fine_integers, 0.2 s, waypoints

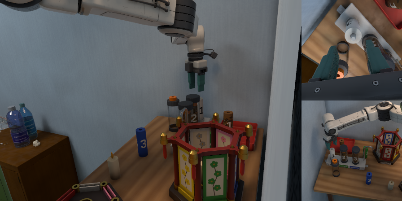R 600 593 204, 0 0 -100, 69 -72 0, 52. Base. Camera 701 -395 490, -29 90 -32, 96 28 -9
60039,59277,20386,-29132,-11689,-91,5212,0,0,0

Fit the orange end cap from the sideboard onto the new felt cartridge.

52024,57593,21564,-29144,-11710,98,4812,4,4,-2
